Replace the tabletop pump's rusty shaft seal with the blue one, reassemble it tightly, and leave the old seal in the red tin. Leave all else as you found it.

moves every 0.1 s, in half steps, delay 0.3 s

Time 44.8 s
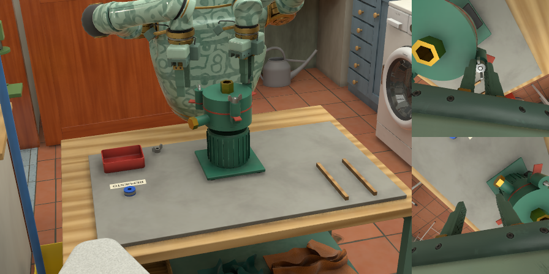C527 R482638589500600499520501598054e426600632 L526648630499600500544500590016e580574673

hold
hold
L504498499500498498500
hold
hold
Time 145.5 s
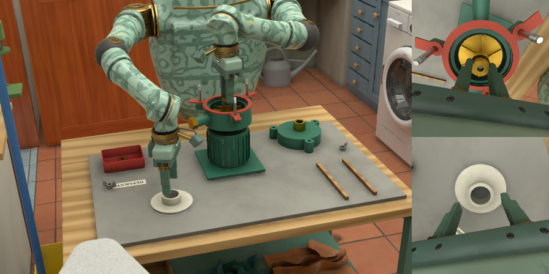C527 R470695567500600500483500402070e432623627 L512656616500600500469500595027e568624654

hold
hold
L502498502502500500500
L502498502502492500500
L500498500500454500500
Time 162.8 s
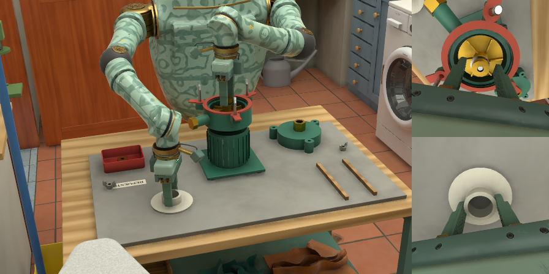C527 R470705567500600500483500402050e435629627 L511657616500600500533500594048e566630654

R503402507 L520426513500452500500
R507384514 L543434528500422500500
R514378519 L565454539500402500510
R521378527 L578474546500394500500
R527384535 L582490548502394500500
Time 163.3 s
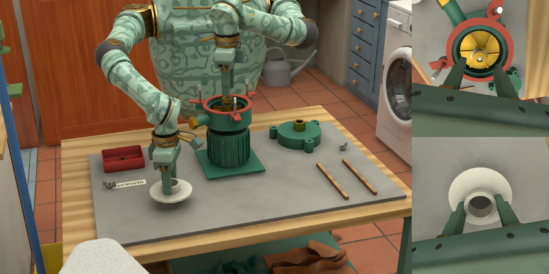C527 R470690568500600499483499402050e430618628 L514646618500600500509500600048e573615655

R532388542 L581502550502394498500e595468545
R540396552 L582512548502396498500e587472550
R550402562502500502500 L582522548502396500500e582474555
R558414572 L580530548502394500500e579486558
R565426580 L576538545502394498500e571490559
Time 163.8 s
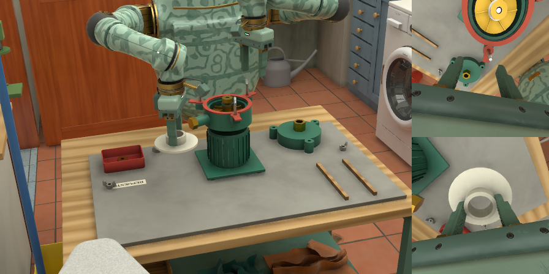C527 R477659576501600499483499402050e428601631 L535642630500600499422501563058e598603666

R570444585 L571546542502394498500
R575462590 L567556539500394498500
R578484593 L560562536500396498500
R578510595 L552570532502396500500
R563534577 L542576525500396500500
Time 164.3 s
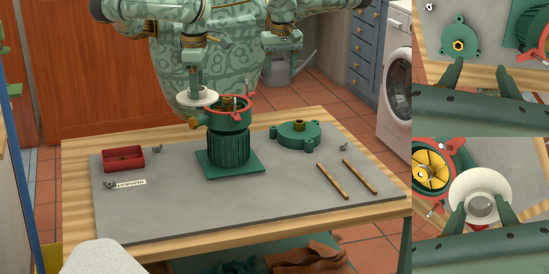C527 R494640596500600499482499402050e433589634 L555652642500600499405500470058e617601682

R542552550 L533584519500394498500
R521552525 L522582513502416498500
R508538510 L512574509500454500500
R502520502 L505558505500482500500
R500508502 L501538504500494500500
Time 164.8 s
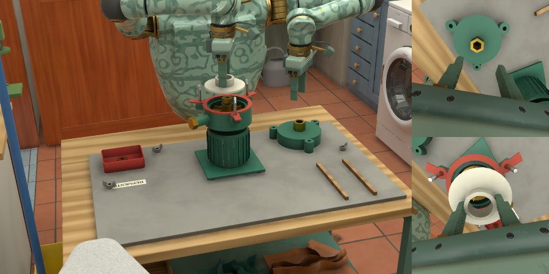C527 R509645615500600499482499402050e439591633 L566671649500600499463499407058e624606690

L500518502
hold
L500500500
hold
hold
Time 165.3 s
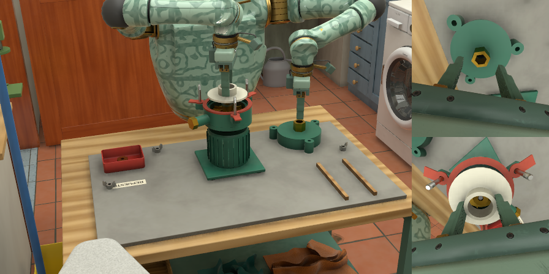C527 R510650616500600500483500402050e440595631 L568685650500600500485500401058e625613690

hold
R500516500498500489500 L498532502
R500534500496500479500 L498562500500502500500
R500534500498500481500 L498556500
R498522502 L500534500
R495510503 L500516502
R491506504500500502500 L500506502498500500460
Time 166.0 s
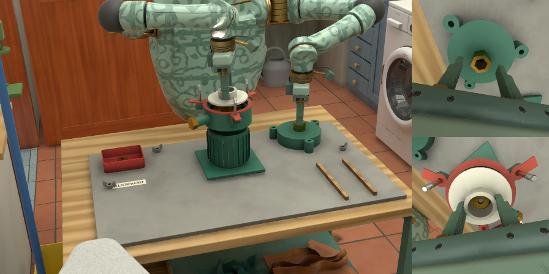C527 R511654616508600498483499402050e435599630 L568691650500600500484500401058e625617688

R493504503502500511500 L500502500498500500460
R498508502504500519500 L500500500500500500460
R500510500502500517500 L500500500500500500465
R502508500502500511500
hold
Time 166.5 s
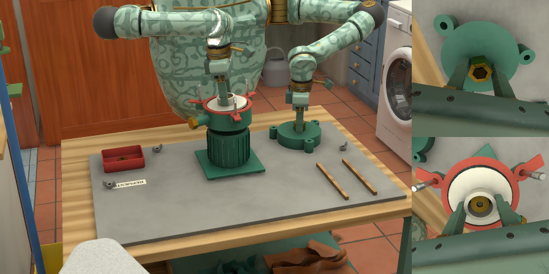C527 R510658616507600499483500401050e436600630 L568697649500600500484500401035e625620688

hold
hold
hold
hold
R500502500500500500519
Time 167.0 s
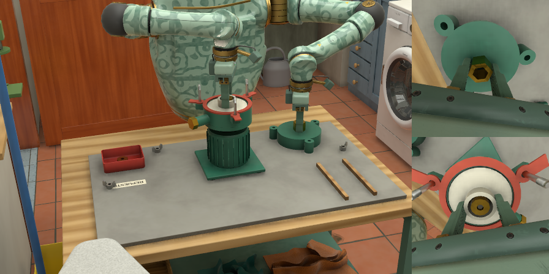C527 R510659616500600499483500401050e439600630 L568697649500600499484499401035e625620688

hold
hold
hold
R500478502 L500476502
R500438500 L500432500
R484412497500504500500 L498390500
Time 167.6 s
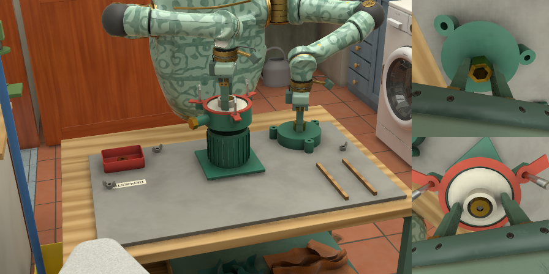C527 R510660616500600499483500401069e439600630 L568697649500600499484499401035e625620688

R457410493500508500500 L498370502
R424436481500510500485 L494362499
R400478470500512500500 L489360494
R387512465502514500500 L480362488
R384530467502514500500 L467366481e460414495
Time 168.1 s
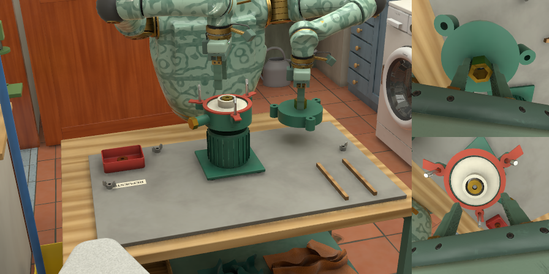C527 R502641613500600499478500402068e432590634 L568671650500600500484500401035e625606692

R388540467500512500500 L451374473
R392546468500512502500 L432388463498500500500
R394554469500514502500 L416402453
R395558467500514500500 L405414447
R398562470500512500500 L396436442
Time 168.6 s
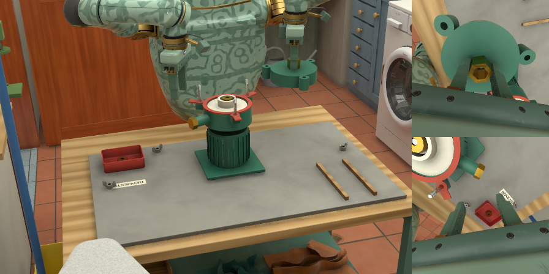C527 R472649604500600500466500406054e409596639 L557638644500600500484500401035e613585688

R402564470500512502500 L390456439
R406572471500514502500 L387476436
R412574473498514500500 L387492436
R416582473498512500500 L398508443e392530450
R423588477498512500500 L418524455e414544455
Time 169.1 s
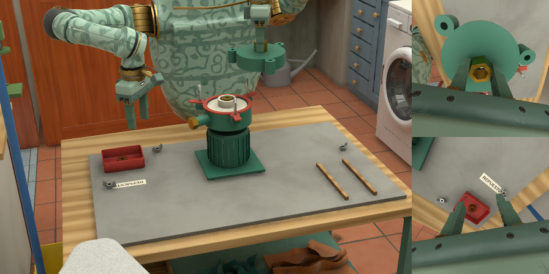C527 R445667595500600501455501411054e394607646 L530624627500600501484501401035e584576673

R442586483500510500500 L449530472e452544469
R463576490500506502500 L480526489
R483556494498502502500 L498516498
R494536499
R500520502
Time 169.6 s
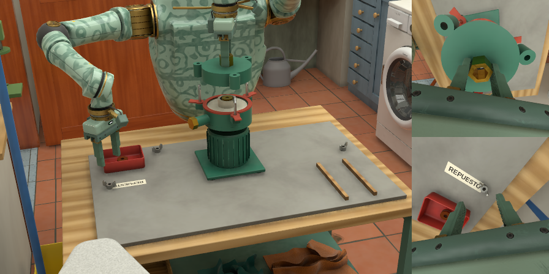C527 R426690589500600501447501415054e389617648 L511631616500600500484500401035e565585663

hold
hold
hold
hold
R502528500500500500480 L502504502
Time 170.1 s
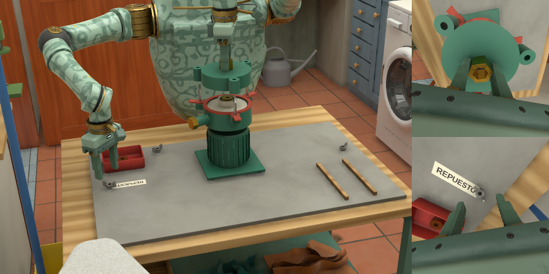C527 R425696589500600500447500416054e389619648 L511632616500600500484500401035e566586663

R502556500 L502514502
R500552502 L502520502
R500530502 L500516502
R502512502 L499506506
R502504502
hold
